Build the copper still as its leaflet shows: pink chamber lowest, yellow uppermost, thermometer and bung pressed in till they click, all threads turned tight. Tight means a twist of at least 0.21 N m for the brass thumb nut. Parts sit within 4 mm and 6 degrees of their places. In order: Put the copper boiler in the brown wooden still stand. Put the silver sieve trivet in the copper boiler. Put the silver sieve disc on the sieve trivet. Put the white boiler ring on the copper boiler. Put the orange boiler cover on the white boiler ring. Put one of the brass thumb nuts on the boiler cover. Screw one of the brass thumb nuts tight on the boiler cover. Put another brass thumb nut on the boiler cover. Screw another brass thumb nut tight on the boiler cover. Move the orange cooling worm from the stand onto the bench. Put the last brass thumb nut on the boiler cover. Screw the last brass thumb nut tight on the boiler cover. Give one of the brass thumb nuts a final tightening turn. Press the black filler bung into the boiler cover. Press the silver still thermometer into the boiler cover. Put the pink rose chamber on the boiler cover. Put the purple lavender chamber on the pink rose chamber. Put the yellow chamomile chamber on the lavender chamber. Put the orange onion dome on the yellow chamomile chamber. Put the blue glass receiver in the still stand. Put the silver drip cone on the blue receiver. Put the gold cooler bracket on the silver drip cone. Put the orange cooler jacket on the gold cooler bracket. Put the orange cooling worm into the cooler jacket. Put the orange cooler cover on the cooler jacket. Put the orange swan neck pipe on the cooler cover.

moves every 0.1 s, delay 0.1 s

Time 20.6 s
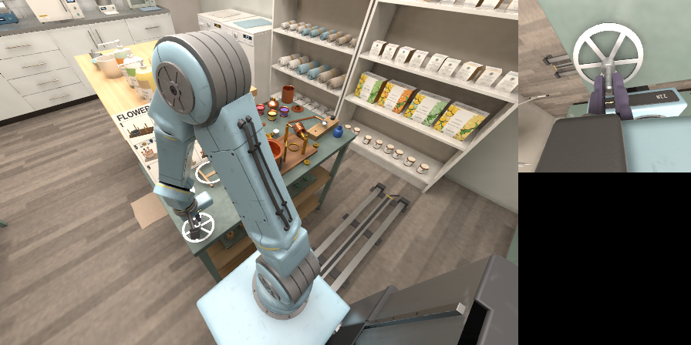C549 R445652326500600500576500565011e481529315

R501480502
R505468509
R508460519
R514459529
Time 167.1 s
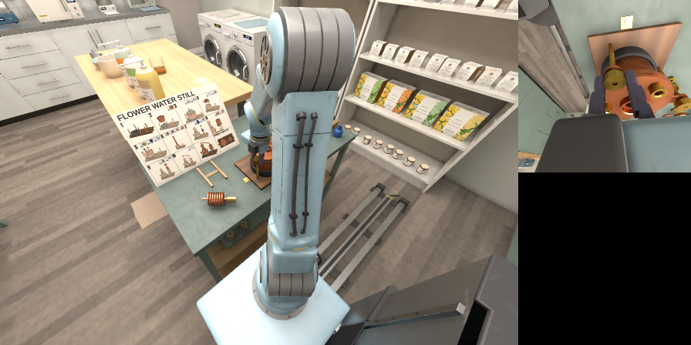C549 R500631377500600500436501577027e513524318

R495500499500551500500
R495500500500550500500
R495500501500550500500
R495500502500550500500
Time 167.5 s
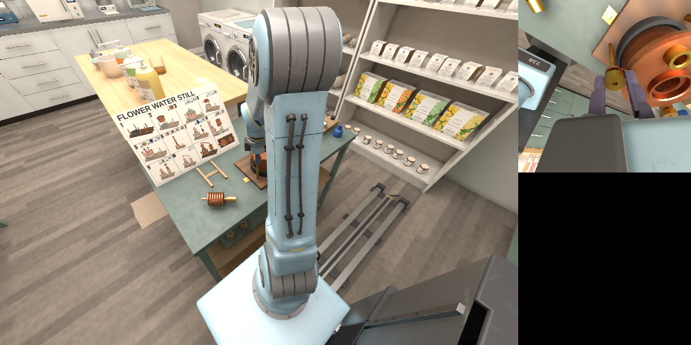C549 R498631376500600500508500600027e509524317

R495500503500551500500
R496500504500552500500
R497500505500552500500
R498500506500553500500
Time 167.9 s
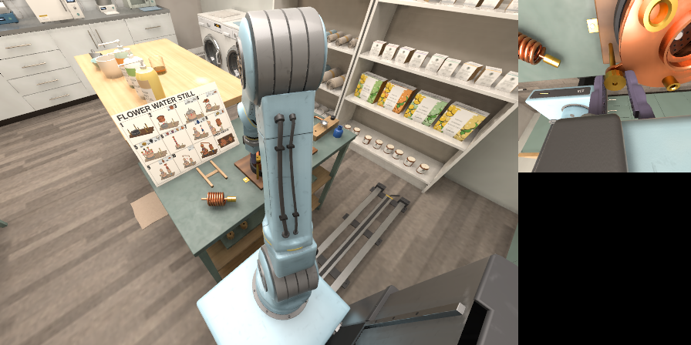C549 R495631377500600500576500565027e505524318

R499500507500553500500
R500500507500553500500
R501500507500553500500
R502500506500552500500
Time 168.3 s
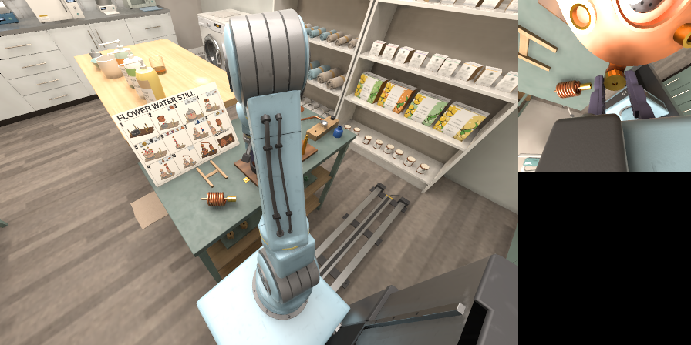C549 R495631380500600499599499490027e500525319

R504500506500552500500
R505500505500553500500
R506500504501553500500
R506500503501552500500
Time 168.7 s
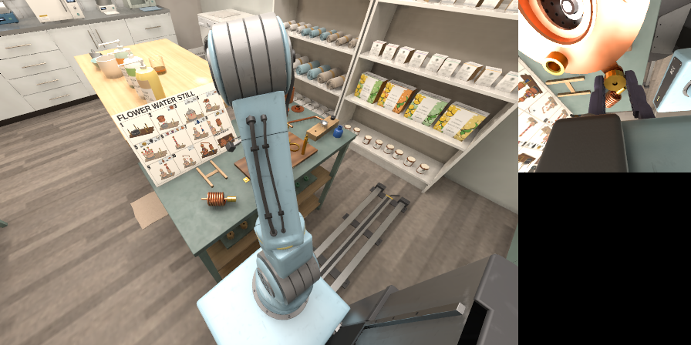C549 R496631382500600499561499421027e496526320

R507500502500553500500
R507500501500553500500
R507500500500553500500
R506500498500552500500
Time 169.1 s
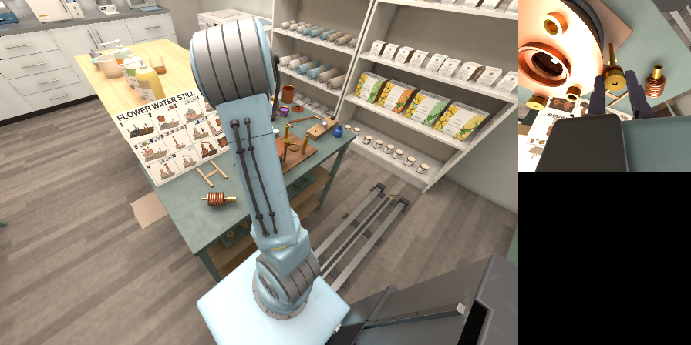C549 R498631383501600499485500401027e490528320

R506500497500553500500
R505500496500553500500e486503497
R504500496500553500500
R503500495500553500500
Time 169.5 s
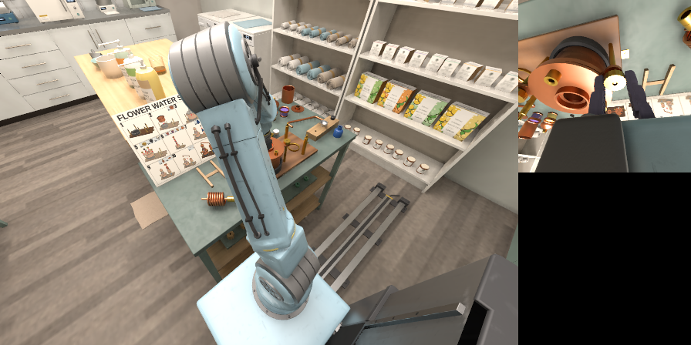C549 R501631381500600499418500442027e484529319

R502500495500553500500
R500500494500553500500
R499500495501553500500
R498501496500546500500
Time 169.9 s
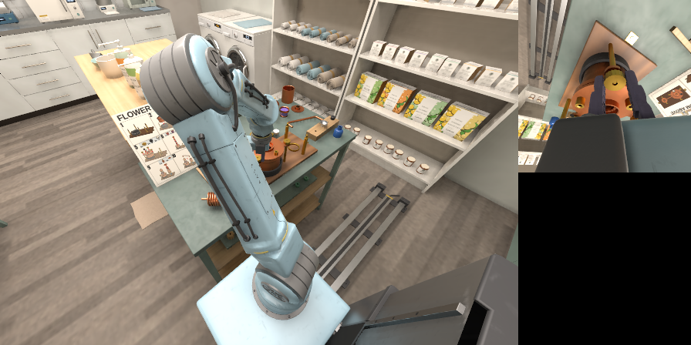C549 R501631378500600499402500520027e474533317

R499501497500534500500e465522501
R499500499500521500500e469521502
R500500500500509499500
hold
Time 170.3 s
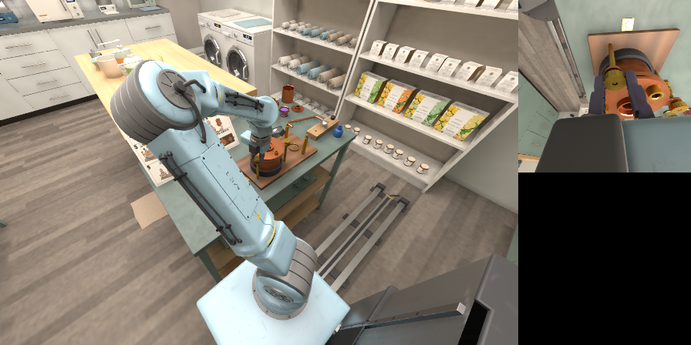C549 R501631377500600500426500567027e460541317

hold
R500500501500500500510
hold
hold
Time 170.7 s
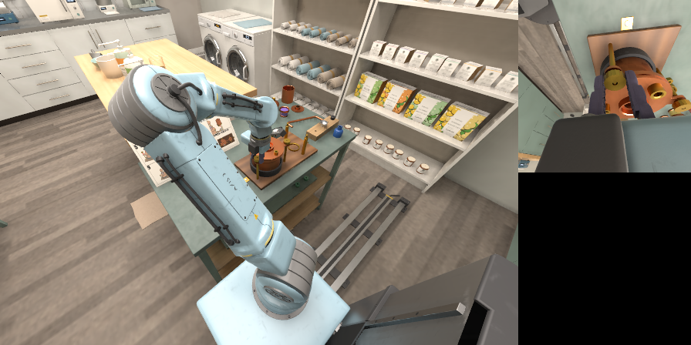C549 R500631377500600500427500569029e459541318

hold
R501501501500492500500e498502501
R503501501500479500500e502499502
R504501503500466500500
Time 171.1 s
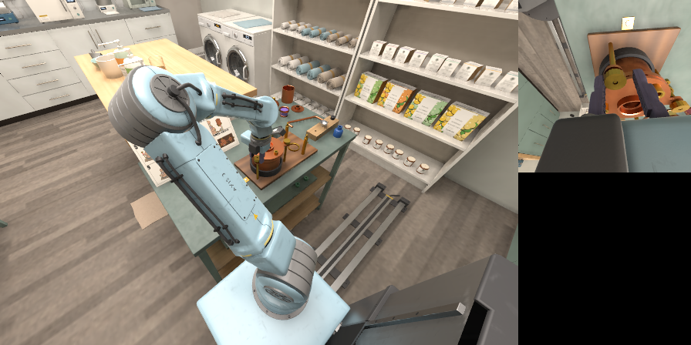C549 R501631377500600500422500562037e459542318

R504500504500457500500e529481501
R502500506500451500500e536479500
R500500507500448500500e535482501
R499499508500447500500e530486502
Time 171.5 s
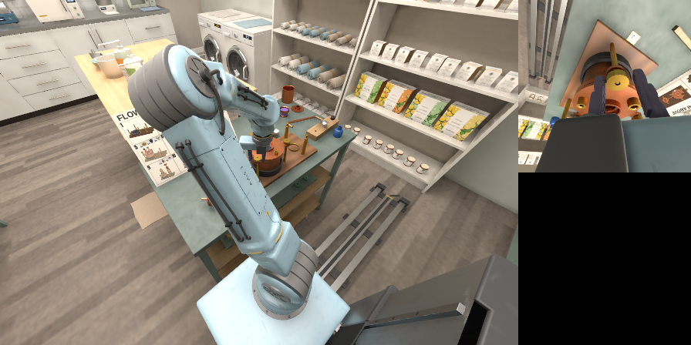C549 R502631379500600500400500510037e469535319

R497499507500447500500e526489503
R496500506500447500500
R495500506500447500500
R494500504500447500500
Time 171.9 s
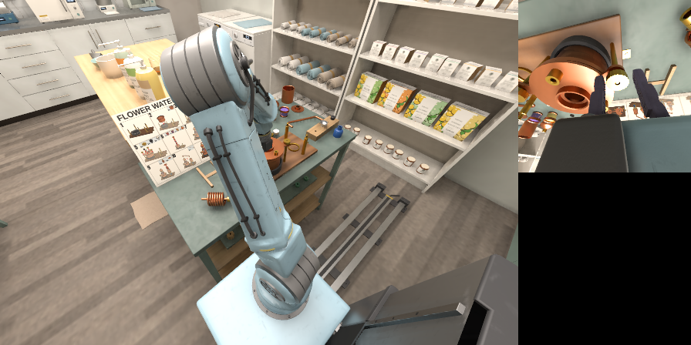C549 R501631382500600500432500427037e481530320

R493500503500446500500
R493500502500446500500
R493499500500447500500
R493499498500447500500
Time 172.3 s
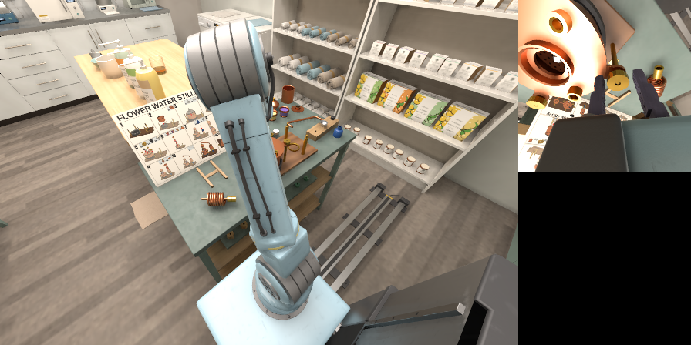C549 R498631383500600500507500400037e489528320

R493500497500447500500
R494501496500446500500
R495500495500447499500
R496499493500446499500
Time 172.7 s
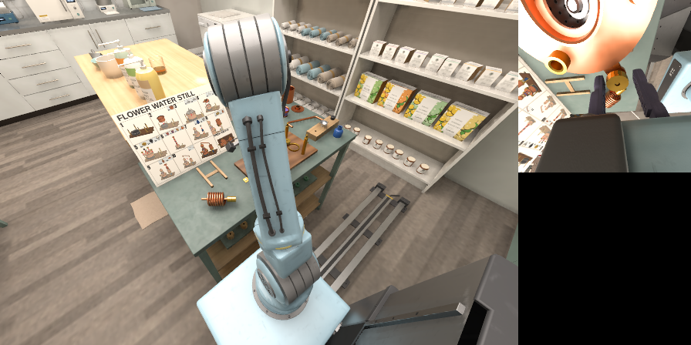C549 R495631382500600500578500437037e495527320

R497500492500446500500
R499500493500446500500
R501500493500447500500
R502500493500447500500
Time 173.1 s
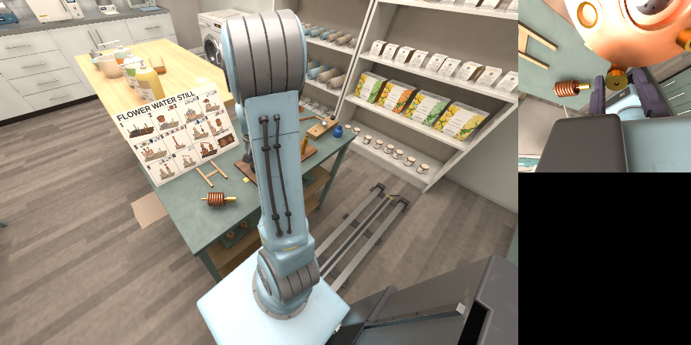C549 R494631379500600500599500515037e500525319

R504500493500448500500
R504500494500449499500
R505500496500449499500
R506500497500449500500
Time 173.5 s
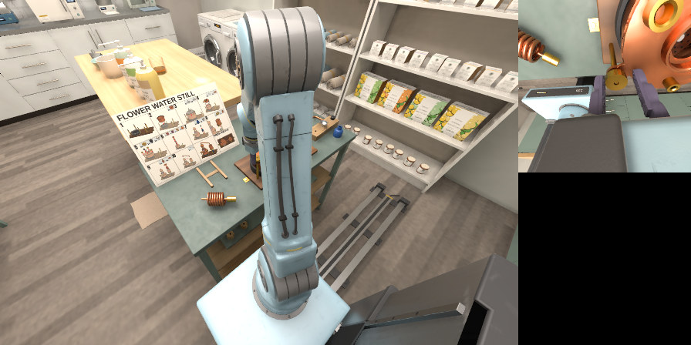C549 R495631376501600500559500581037e505524317

R507500498500449500500
R507500499500449500500
R507500500500450500500
R507500501500451500500
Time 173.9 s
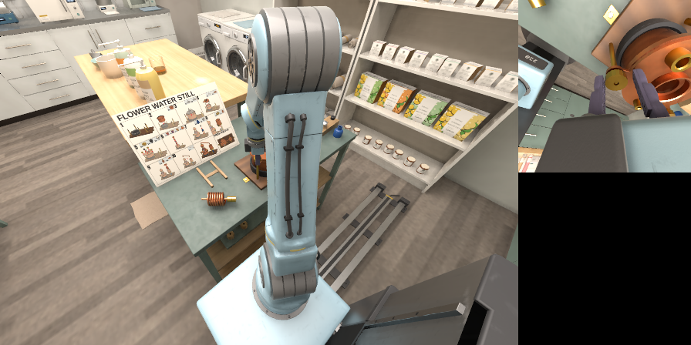C549 R498631375501600500485500599037e509524317

R506500503500450500500
R506500505500449500500
R504500505500457500500
R501500504500469500500
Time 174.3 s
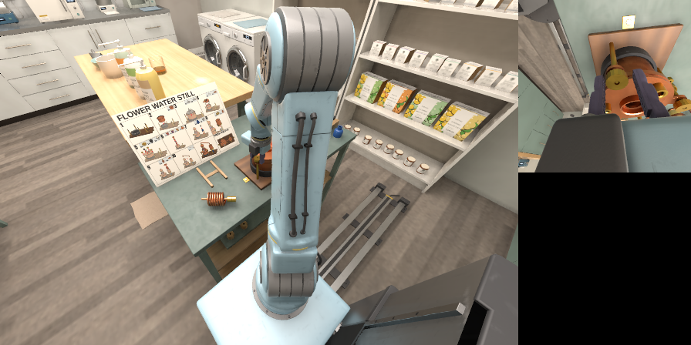C549 R501631377500600500421500562037e513524318

R500500503500482500500
R500500501499494500463
hold
R499500500500500500500
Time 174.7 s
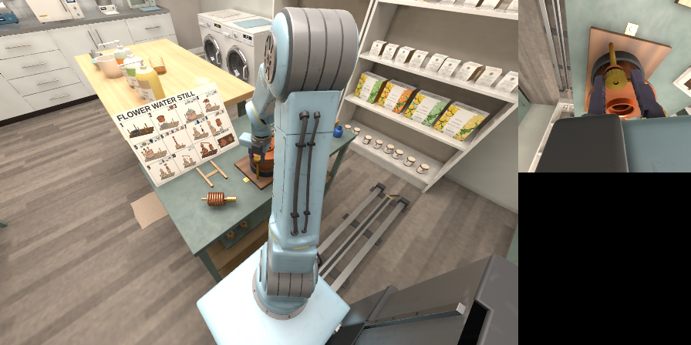C549 R501631378500600499409501543029e514524319

hold
hold
hold
R500500498500513500500
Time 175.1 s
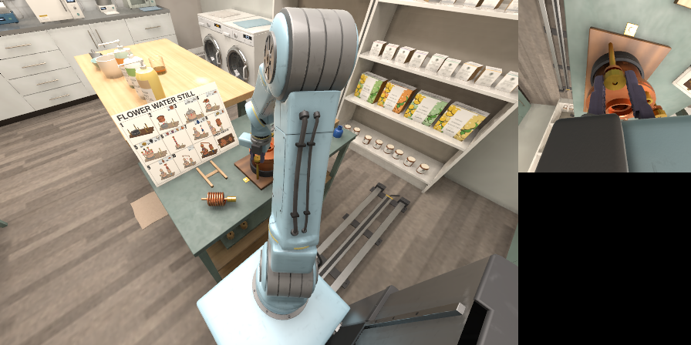C549 R501631378500600500409500542027e514524319

R499500497500528500500
R497500496500539500500
R496500496500547500500
R495500497500551500500
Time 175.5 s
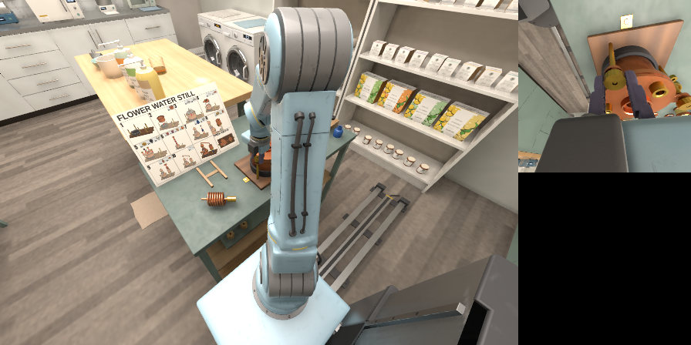C549 R500631377500600500438501578027e513524319

R494500498500551500500
R494500499500551500500
R494500501500551500500
R494500502501551500500
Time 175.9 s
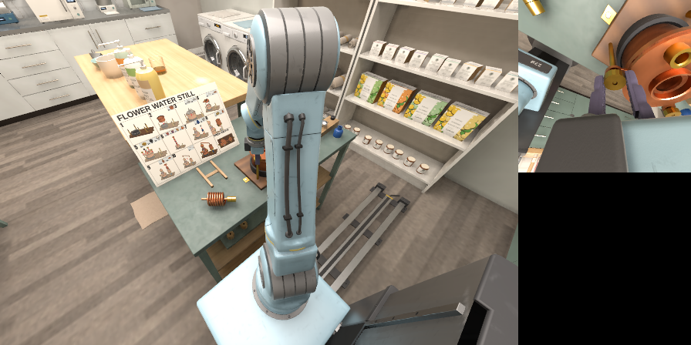C549 R498631376500600499511501599027e509524317

R494500503501551500500
R495500504500551500500
R496500506500552500500
R497500506500551500500
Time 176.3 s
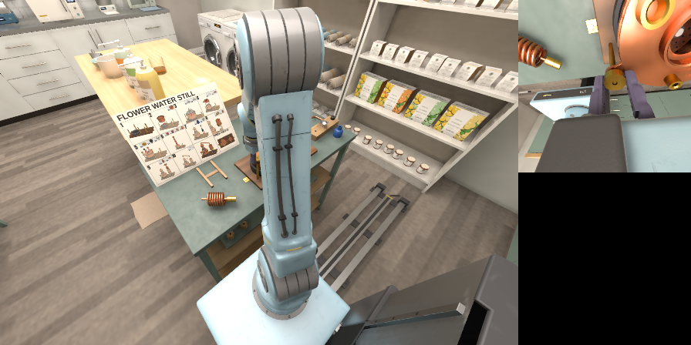C549 R495631377500600499578500562027e505524318

R498500507500551500500
R499500507500550500500
R501500507501551500500
R502500507501551500500
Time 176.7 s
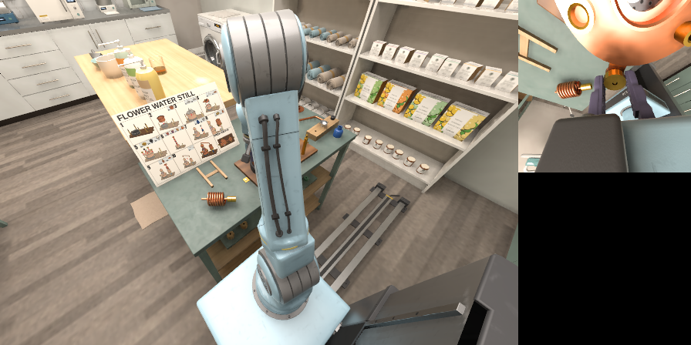C549 R495631379500600499599499489027e500525319

R503500507500551500500
R504500506500551500500
R505500505500551500500
R506500504500551500500
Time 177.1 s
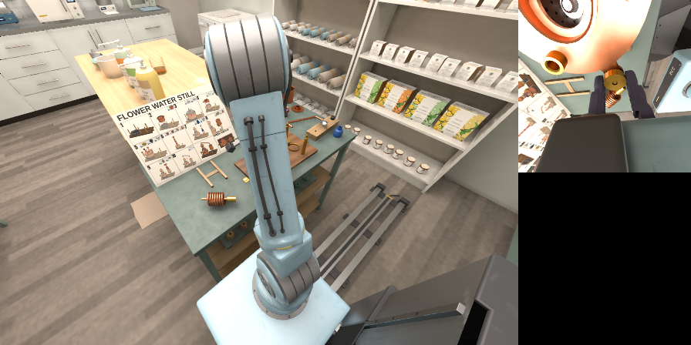C549 R496631382501600499562499422027e495526320

R507500503500551500500
R507500502501551500500e484504500
R507500501501551500500
R507500499500551500500
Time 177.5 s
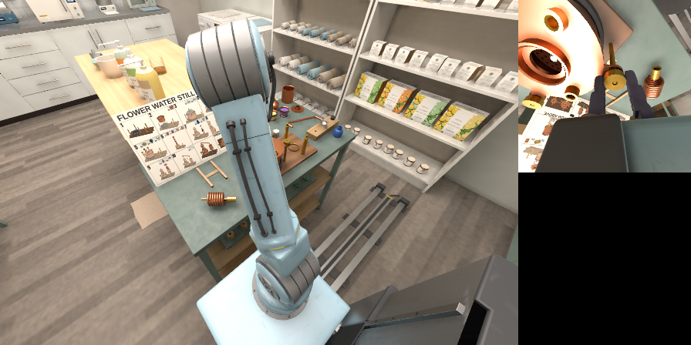C549 R498631383501600500489500401027e490528320

R506500498500550500500
R504500498500543500500
R503500498500536500500
R503500498501533500500
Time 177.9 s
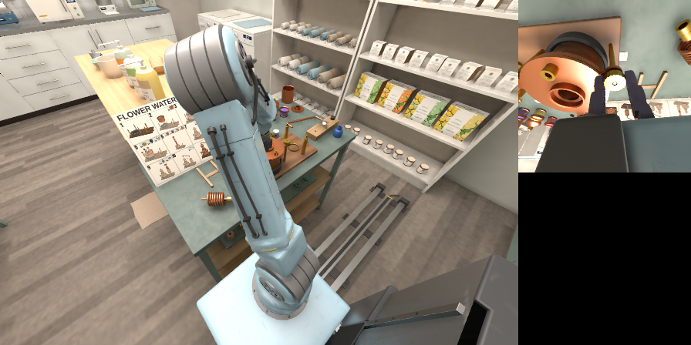C549 R500631381500600499428500430026e483530320

R503500498501532500500
R502500498500532500500
R502500497500532500500
R502500497500532500500
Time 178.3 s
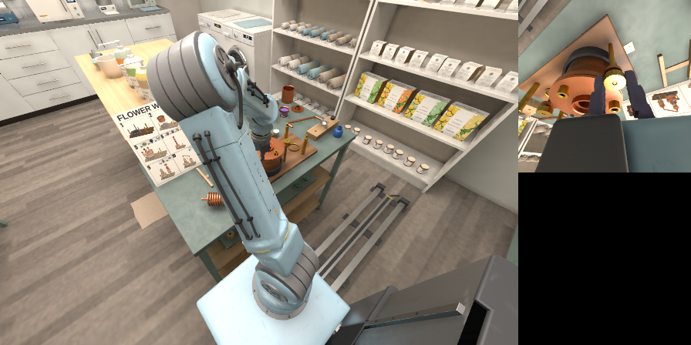C549 R501631380500600500404500471027e477532319

R501500496500531500500
R500501498500519500500
hold
hold
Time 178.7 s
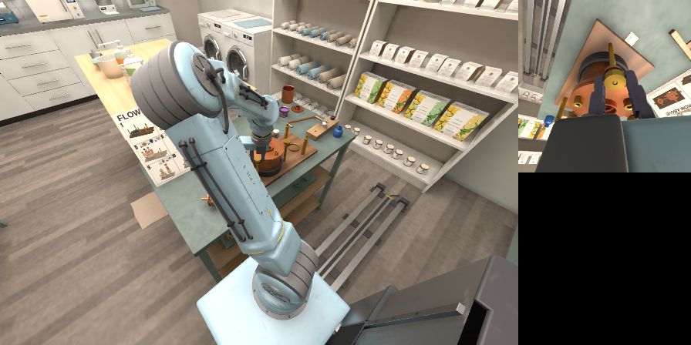C549 R501631379500600500400500505027e471534318

R501501499500508500500
R500501499500514500500
R500500499500510499500
hold
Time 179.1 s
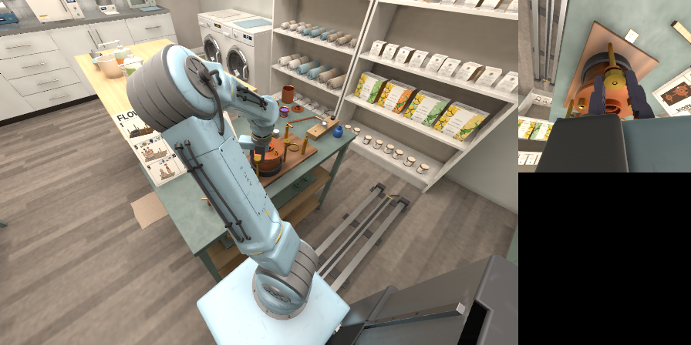C549 R501631379500600500401500517026e469535318

R501501500500502500500
hold
hold
R500501499500508500500
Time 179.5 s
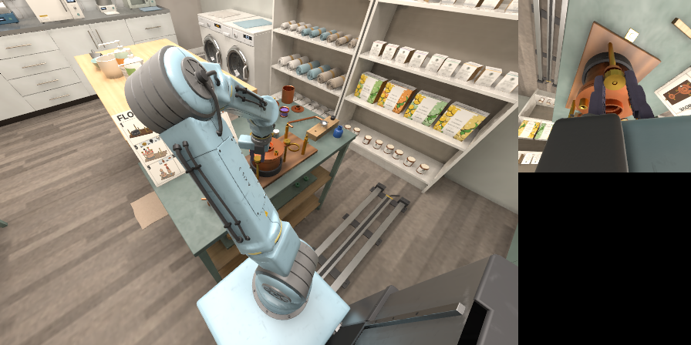C549 R501631379500600500402500519026e468536318

R500501498500515500500
R500501499500512500500
hold
hold
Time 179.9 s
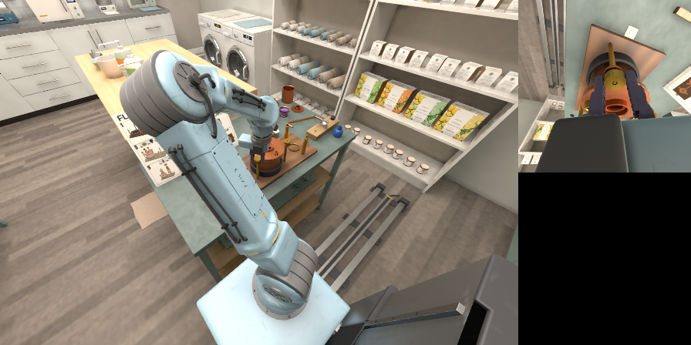C549 R501631378500600500405500532027e466537318

R500500500500501500510
hold
hold
hold
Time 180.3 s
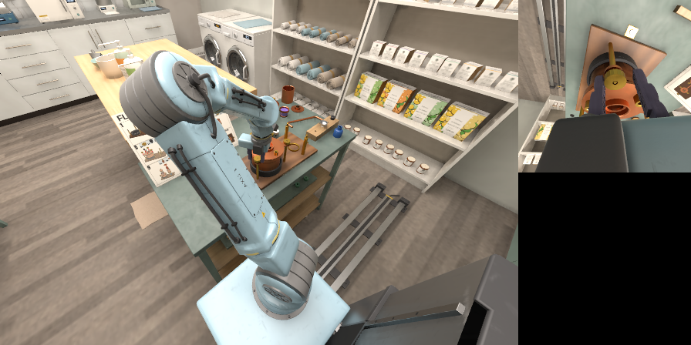C549 R501631378500600500405500533037e466537318

R500499500
R501494500
R502488500500499500500
R504486502500491500500
R505488505500480500500
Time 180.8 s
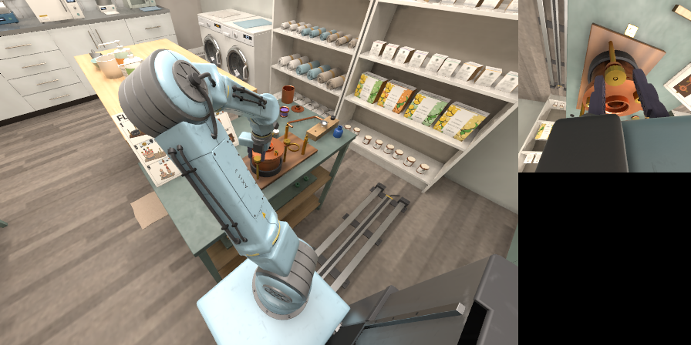C549 R502628378500600500405500532037e467536316

R509492511499469500500
R513496516500461499500
R514499518500457499500
R513499517500456500500
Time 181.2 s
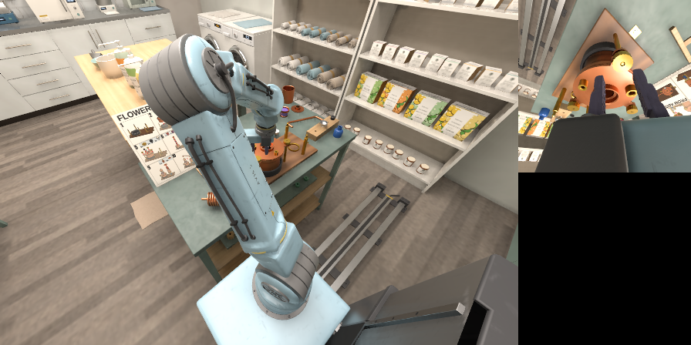C549 R505625383501600500401501488037e476532318

R514500518500456500500
R515500518500456500500
R514501518500456500500
R514502518500456500500
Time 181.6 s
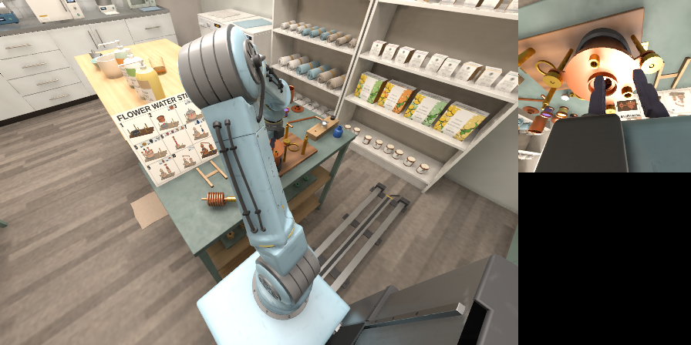C549 R512625390501600500430500428037e487531325

R514502518500456500500
R513502518500457500500
R514501518501456499500
R514501517501456499500
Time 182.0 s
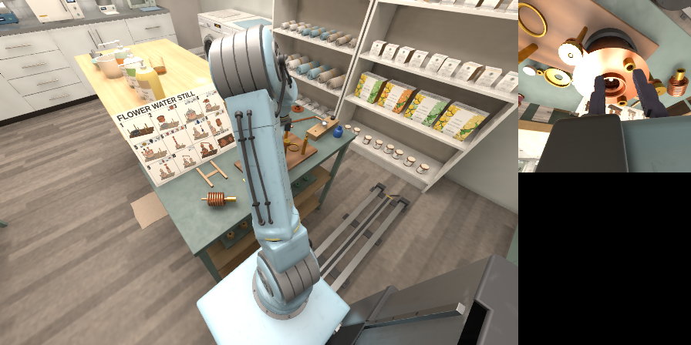C549 R517625397500600500482500402037e495532332

R513501516500459500500
R512502515500463500500
R509501511500472500500
R505500507500482500500
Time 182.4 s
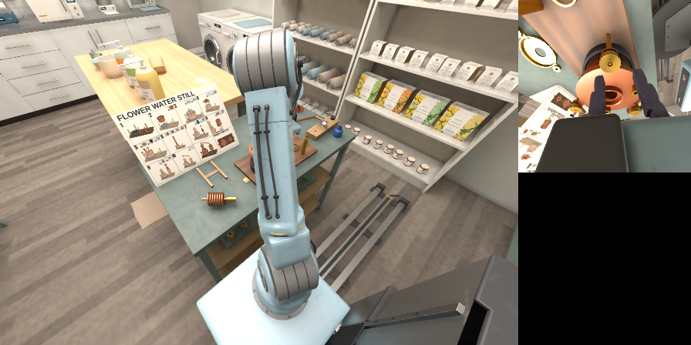C549 R524626406500600500550500414037e503534337

R502500504500491499500
hold
hold
hold
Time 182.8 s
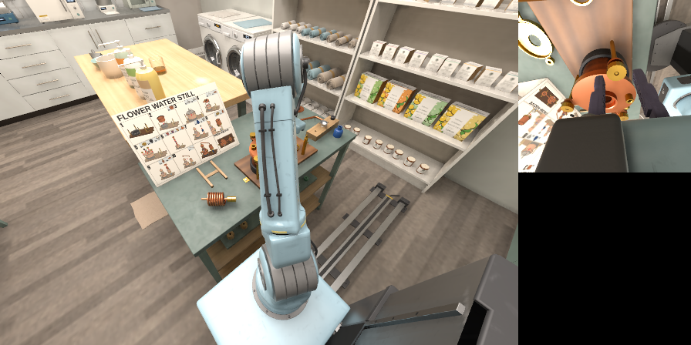C549 R525626408501600500565499424037e505535339

hold
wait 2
R500507499500500501500
R500513499
R501513499
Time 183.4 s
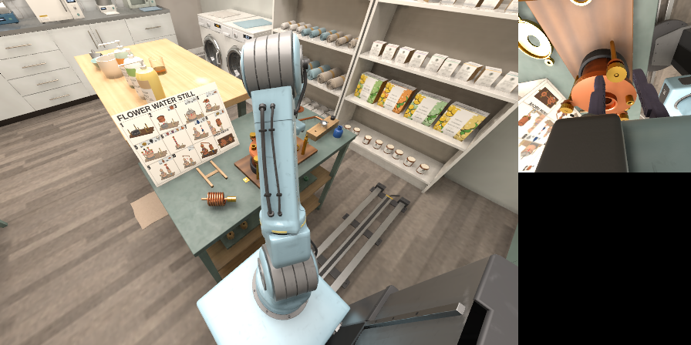C549 R525628408500600500564500424037e505535339

R502509498
R501505498
hold
hold
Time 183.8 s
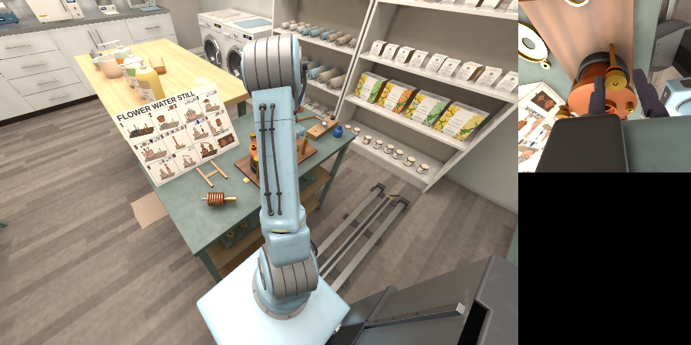C549 R525632407500600500564500424037e505536341

R501500500500501500463
hold
R500500500500500500500
hold
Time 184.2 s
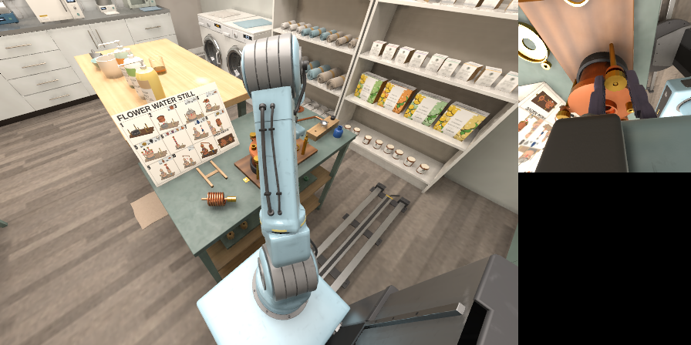C549 R525632407500600500564500423028e505536341

hold
R500500500
hold
hold
R501500501500509500500
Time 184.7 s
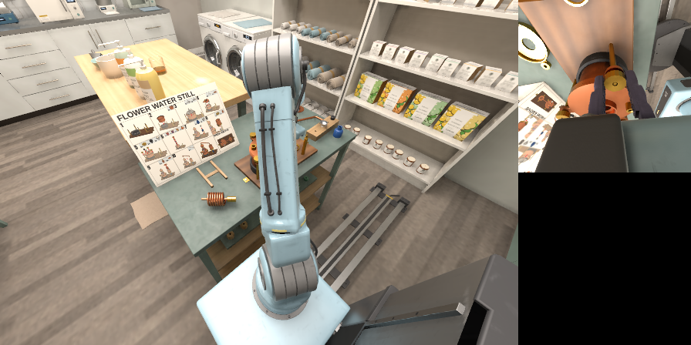C549 R525632407500600500564500423027e505536341

R502500501500519500500
R502500501500523501500
R503500501500524501500
R503500501500527500500
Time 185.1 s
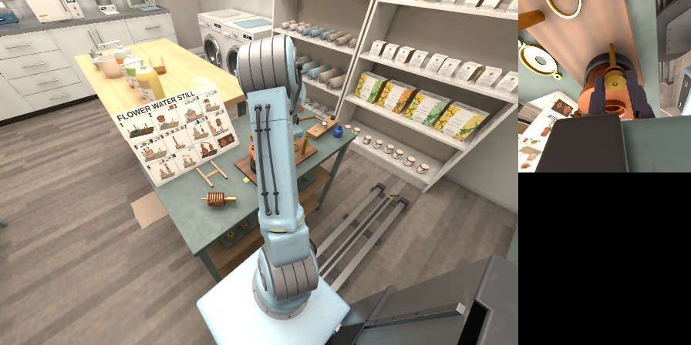C549 R526632407500600500541500409027e503537342

R504500501500530500500
R504500501500531501500
R504500500500531501500
R504500499500532500500
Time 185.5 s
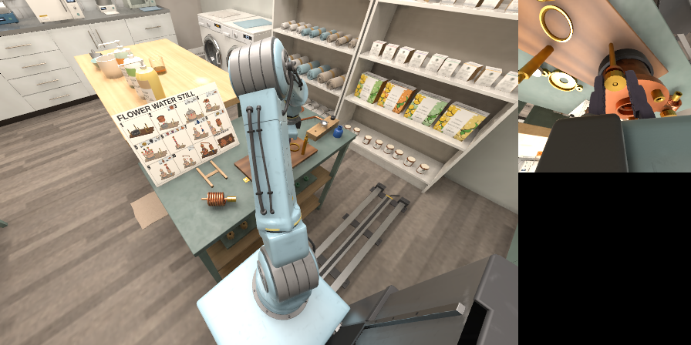C549 R528632408499600500497500400027e500538343

R503500499500532500500
R503500499500531500500
R503500499500530501500
R502500499500519500500
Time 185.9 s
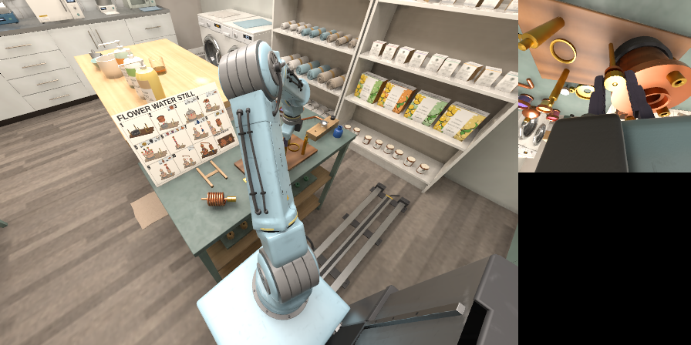C549 R529632407500600500452500412026e495540344

R501500500500507500500
hold
hold
R501500500500509500500
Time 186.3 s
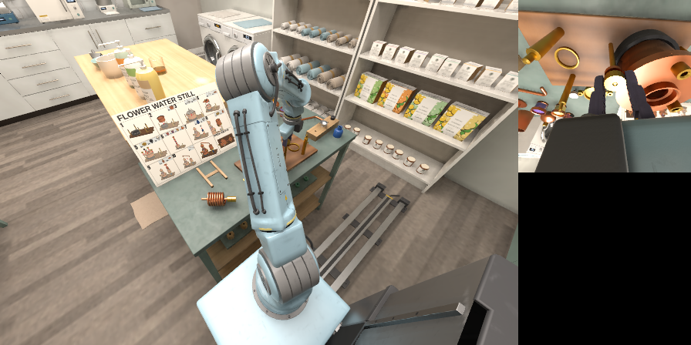C549 R530632407500600500443500418027e494541345

R502500499500515500500
R501500499500512500500
hold
hold
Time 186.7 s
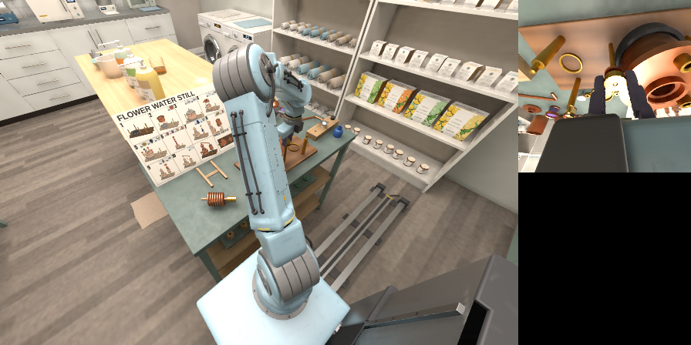C549 R530631407500600500432500426027e492542345

R500501500500501500510
hold
hold
R500500500
